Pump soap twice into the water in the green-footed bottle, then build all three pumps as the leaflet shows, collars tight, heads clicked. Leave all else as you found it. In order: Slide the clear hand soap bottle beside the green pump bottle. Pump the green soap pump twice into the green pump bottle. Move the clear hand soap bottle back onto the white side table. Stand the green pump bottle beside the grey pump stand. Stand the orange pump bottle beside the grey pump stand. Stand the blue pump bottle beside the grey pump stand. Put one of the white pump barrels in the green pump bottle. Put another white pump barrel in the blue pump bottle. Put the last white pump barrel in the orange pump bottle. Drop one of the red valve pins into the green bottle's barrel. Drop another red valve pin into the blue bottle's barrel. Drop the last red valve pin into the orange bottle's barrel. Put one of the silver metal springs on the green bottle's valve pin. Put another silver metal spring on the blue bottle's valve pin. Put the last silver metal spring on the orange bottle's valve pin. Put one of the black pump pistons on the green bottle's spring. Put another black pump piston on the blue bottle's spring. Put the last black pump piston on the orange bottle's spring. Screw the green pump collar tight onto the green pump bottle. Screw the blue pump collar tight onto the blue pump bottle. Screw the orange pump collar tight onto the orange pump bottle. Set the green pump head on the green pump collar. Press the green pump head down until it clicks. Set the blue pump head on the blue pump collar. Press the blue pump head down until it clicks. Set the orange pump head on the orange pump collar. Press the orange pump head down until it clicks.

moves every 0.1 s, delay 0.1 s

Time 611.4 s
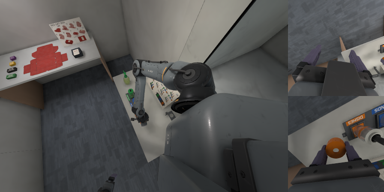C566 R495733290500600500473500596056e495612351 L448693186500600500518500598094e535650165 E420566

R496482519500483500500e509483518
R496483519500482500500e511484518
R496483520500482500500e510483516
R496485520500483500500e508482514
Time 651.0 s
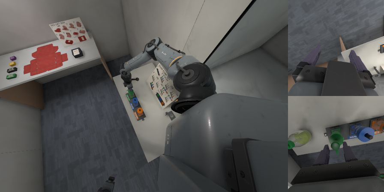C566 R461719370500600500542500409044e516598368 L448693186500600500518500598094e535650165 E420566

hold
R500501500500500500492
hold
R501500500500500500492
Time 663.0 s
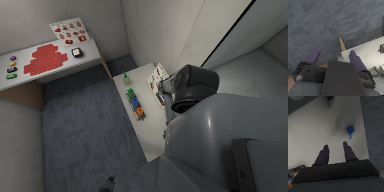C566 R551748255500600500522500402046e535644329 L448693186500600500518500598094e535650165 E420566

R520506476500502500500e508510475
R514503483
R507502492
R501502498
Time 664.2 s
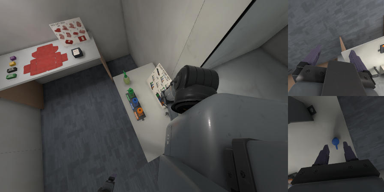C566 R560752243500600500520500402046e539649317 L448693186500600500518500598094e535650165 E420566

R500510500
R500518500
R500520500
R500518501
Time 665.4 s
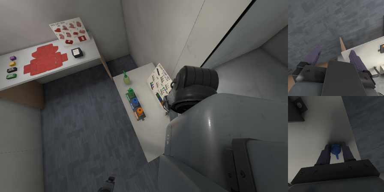C566 R560767244500600500519500402038e543651308 L448693186500600500518500598094e535650165 E420566

hold
R500500500500500500492
R500500500500500500492
hold
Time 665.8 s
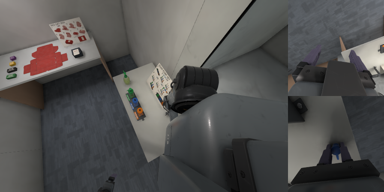C566 R561767243500600500519500402029e543651308 L448693186500600500518500598094e535650165 E420566

hold
R500500500500500500492
hold
hold
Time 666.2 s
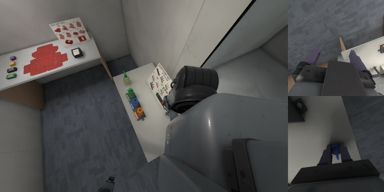C566 R561767243500600500519500402028e543651308 L448693186500600500518500598094e535650165 E420566

hold
hold
hold
hold
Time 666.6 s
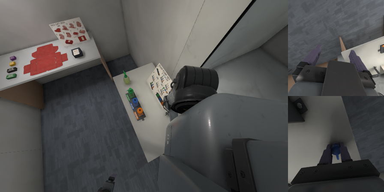C566 R561767243500600500519500402028e543651308 L448693186500600500518500598094e535650165 E420566

hold
hold
hold
hold
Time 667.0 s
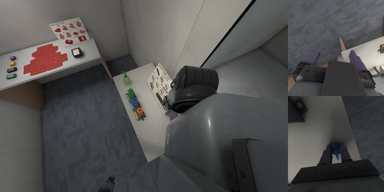C566 R561767243500600500519500402028e543651308 L448693186500600500518500598094e535650165 E420566

hold
R499490500e494498507
R498480501
R494478506
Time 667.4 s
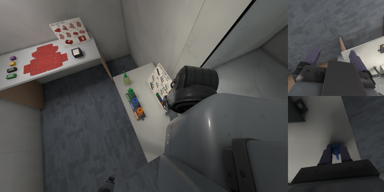C566 R561765243500600500519500402028e542651309 L448693186500600500518500598094e535650165 E420566

R491480511500499500500
R486483516
R480486521500498500500
R475485526500498500500
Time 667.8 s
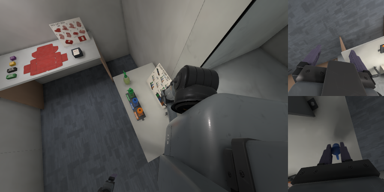C566 R556756248500600500520500402028e539648319 L448693186500600500518500598094e535650165 E420566

R470483531500498500500e487484535
R469482534500497500500e487481536
R467482534500497500500e491479535
R468481533500498500500e494478534
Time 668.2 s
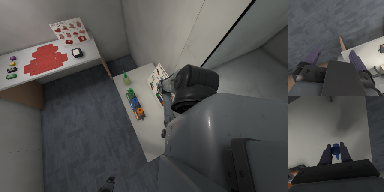C566 R544749261500600500524500403028e534641334 L448693186500600500518500598094e535650165 E420566

R468481533500498500500
R469482534500497500500
R468482534500497500500
R468481534500498500500
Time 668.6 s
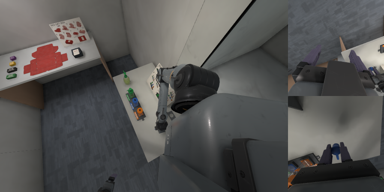C566 R530740276500600499528499404028e532631349 L448693186500600500518500598094e535650165 E420566

R468481534500498500500e494476522
R469482534500497500500e492476519
R468482534500497500500
R468482533500498500500
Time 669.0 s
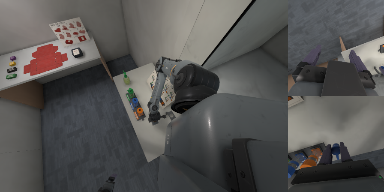C566 R516732291500600499532499405028e530620359 L448693186500600500518500598094e535650165 E420566

R468483534500498500500
R467485534500497500500
R466487535500497500500
R466490536500498500500
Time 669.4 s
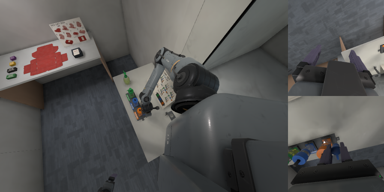C566 R499723309500600499536499407028e528608366 L448693186500600500518500598094e535650165 E420566

R466493537501498500500
R466496536501497500500
R466498535500497500500
R468499534500497500500e488494501
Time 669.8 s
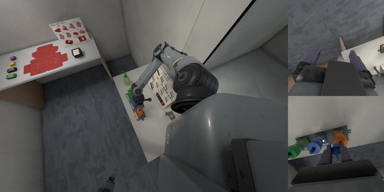C566 R486721323500600500539500408028e526605368 L448693186500600500518500598094e535650165 E420566

R472499530e488495500
R479497522500499500500
R487496515500499500500
R494498508
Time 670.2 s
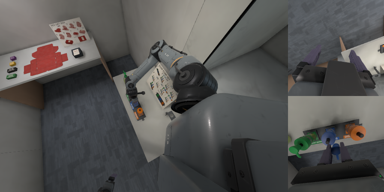C566 R474720336500600499542499409028e522602368 L448693186500600500518500598094e535650165 E420566

R497501502
R498503499
R499503500
hold
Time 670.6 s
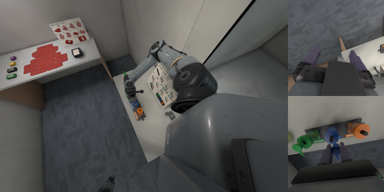C566 R472720338500600499542499409028e521602368 L448693186500600500518500598094e535650165 E420566

hold
hold
hold
hold
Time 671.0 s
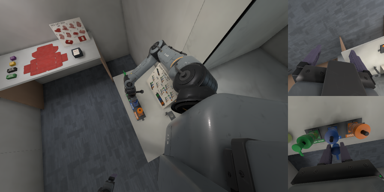C566 R472720338500600499542499409028e521603368 L448693186500600500518500598094e535650165 E420566

hold
hold
R501502503502499495500
R502505506505499490500
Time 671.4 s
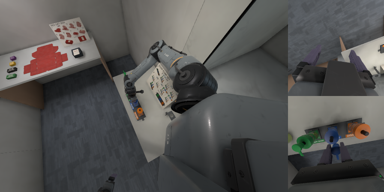C566 R472720338500600499542499409028e521603368 L448693186500600500518500598094e535650165 E420566

R501506507506500488500
R503505508507500487500
R503504507506500488500
R501503505504500491500
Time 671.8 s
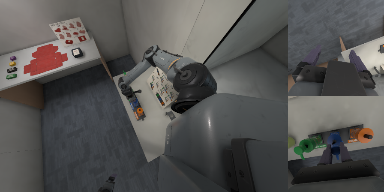C566 R473723341517598508543499410028e512608363 L448693186500600500518500598094e535650165 E420566

R501504503503500495500
R501505501
R502503500499499501500
R502501501498500504500
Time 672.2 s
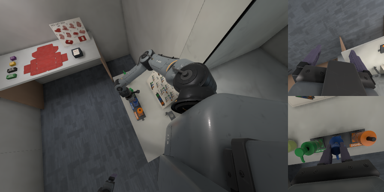C566 R474725343525596512543500410028e507610359 L448693186500600500518500598094e535650165 E420566

R502501502496500509500
R502502501493500514500
R501502500492500517500
R501502500492500516500
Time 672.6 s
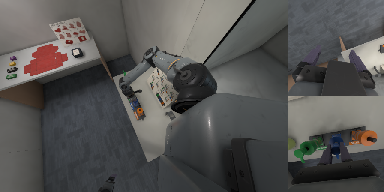C566 R474725343513599506543500410028e515607364 L448693186500600500518500598094e535650165 E420566

R500503499
R500504499500500501500
hold
R501504499
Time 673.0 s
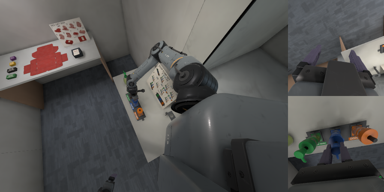C566 R474725343500600500543500410028e523604367 L448693186500600500518500598094e535650165 E420566

hold
hold
hold
R502505499
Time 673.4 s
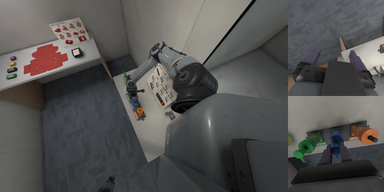C566 R474726343500600500543500410028e522604367 L448693186500600500518500598094e535650165 E420566

R502507499
R502508499
R503509499
hold
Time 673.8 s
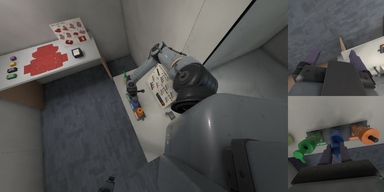C566 R474726343500600500543500410028e522605367 L448693186500600500518500598094e535650165 E420566

hold
hold
R502505499
R502502500500500499516
